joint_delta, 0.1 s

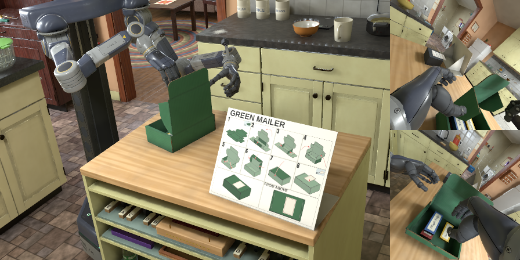R joints 17 82 -73 98 44 -89 71, 526 13 214, 10 9 -99, 99 7 10, 31, tips 15 24 124, 21 70 125, 4 70 125, -12 70 121, -27 72 109. L joints 26 41 -14 65 80 -69 12, 639 153 178, 1 -97 -26, -100 -1 0, 71, tips 15 -3 124, 21 -89 125, 4 -89 125, -13 -89 122, -26 -86 110. Torso joints 601. Base. Camera 1872 -1029 885, -68 57 -46, 68 73 -9

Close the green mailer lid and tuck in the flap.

R503540561453552505454500t500499500i500500500m500500500r500500500l500500500 L538459476580446489529498t500499500i500499500m500499500r500500500l498495499 T501 B500500500
